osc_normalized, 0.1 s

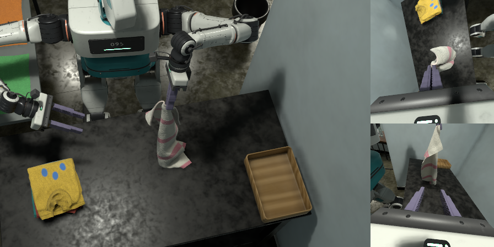R 398 -161 256, 18 87 -46, 98 -16 8, 53. L 430 161 406, 34 -17 -93, -94 -6 -34, 3. Base. Camera 1182 7 1882, -41 12 -90, 13 99 7

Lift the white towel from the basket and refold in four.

[0.000, 0.000, 0.000, 0.000, 0.000, 0.000, 0.17, 0.000, 0.000, 0.000, 0.000, 0.000, 0.000, 0.99, 0.000, 0.000, 0.000]
